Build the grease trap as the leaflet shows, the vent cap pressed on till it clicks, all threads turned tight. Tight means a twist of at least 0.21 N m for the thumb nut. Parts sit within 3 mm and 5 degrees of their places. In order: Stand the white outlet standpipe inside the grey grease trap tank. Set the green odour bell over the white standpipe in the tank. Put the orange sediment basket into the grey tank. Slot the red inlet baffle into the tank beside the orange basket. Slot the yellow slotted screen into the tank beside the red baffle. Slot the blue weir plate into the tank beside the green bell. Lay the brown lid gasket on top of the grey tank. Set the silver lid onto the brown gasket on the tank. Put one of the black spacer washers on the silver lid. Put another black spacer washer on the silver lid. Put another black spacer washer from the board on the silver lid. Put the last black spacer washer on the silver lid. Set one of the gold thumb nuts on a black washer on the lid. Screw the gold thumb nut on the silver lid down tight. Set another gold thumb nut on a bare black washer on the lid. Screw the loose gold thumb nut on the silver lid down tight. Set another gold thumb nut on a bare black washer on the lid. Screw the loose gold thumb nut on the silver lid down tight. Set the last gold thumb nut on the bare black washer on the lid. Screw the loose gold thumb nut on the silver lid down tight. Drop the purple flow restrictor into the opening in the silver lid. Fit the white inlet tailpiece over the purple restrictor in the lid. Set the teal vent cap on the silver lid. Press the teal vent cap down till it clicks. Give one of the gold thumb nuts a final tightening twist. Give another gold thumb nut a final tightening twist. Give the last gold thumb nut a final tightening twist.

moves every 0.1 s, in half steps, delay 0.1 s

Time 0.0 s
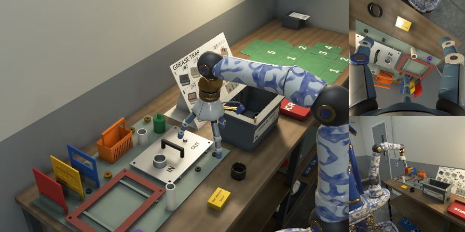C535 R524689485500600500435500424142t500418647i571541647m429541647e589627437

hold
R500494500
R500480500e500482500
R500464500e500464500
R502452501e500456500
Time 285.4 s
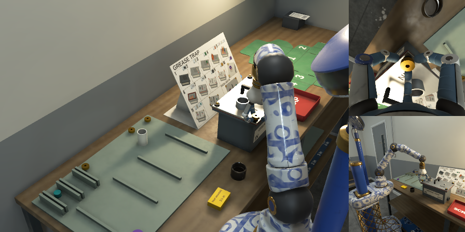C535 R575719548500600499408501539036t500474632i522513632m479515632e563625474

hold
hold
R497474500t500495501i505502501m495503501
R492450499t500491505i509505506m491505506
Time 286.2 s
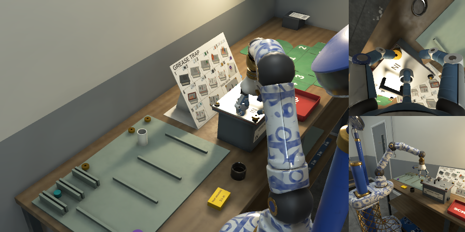C535 R566708547498600501409497542056t500464637i532518638m468518638e562622469

R395498490502508513500t500499500
R395500490502510513500t500500499
R395500490502510513500t500500501
R393500490504510512500t500500501
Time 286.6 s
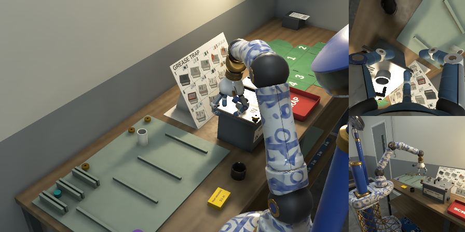C535 R543707545489599503413489548057t500463638i532518638m468518638e558621466

R395500490504510512500
R395500490502510513500
R397500492502508513500
R395500490504508512500
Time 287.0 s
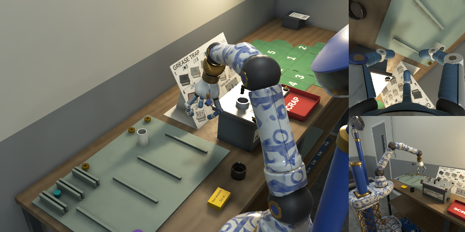C535 R520707543481598506418481554057t500463639i532518638m468518638e552621464

R395500490504510512500
R395498490502510513500
R395500490502510513500e462512495
R395500490504510512500
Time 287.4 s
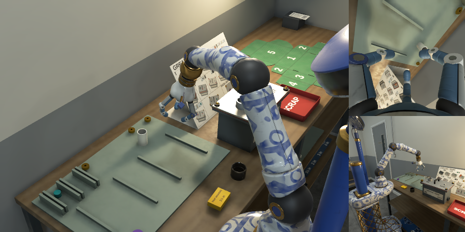C535 R497707541473596509424473560057t500463639i532518638m468518638e546623464

R397500489504510512500
R395500490502508513500
R395506490502508513500
R398516490505510514500
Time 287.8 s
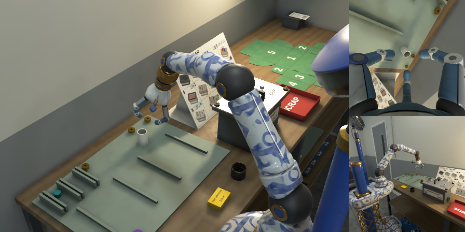C535 R474708539466593513431466564057t500463639i532518638m468518638e537627463

R401530491504510512500
R407542492502508513500
R409554492502506513500
R414560492501506512500
